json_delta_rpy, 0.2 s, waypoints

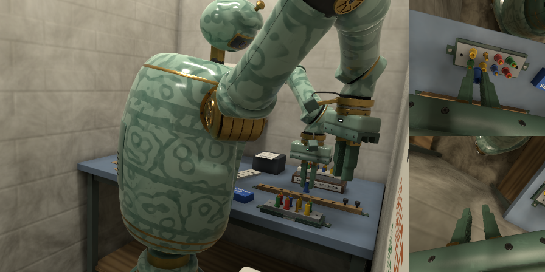R 313 -288 1030, -1 0 -100, -1 100 0, 19. L 399 -15 911, 1 0 -100, -74 67 -1, 12. Base. Camera -96 -852 1203, 20 96 -18, 98 -19 7

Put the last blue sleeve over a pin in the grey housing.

{"right": {"position": {"x": 0.1, "y": 0.0, "z": 0.0}}, "left": {"position": {"x": -22.1, "y": -1.4, "z": -12.7}, "rotation": {"roll": 0.0, "pitch": 0.4, "yaw": 0.0}, "grip": 0.00}, "base": {"forward": 0.1, "left": -0.1, "turn_left": 0.0}}
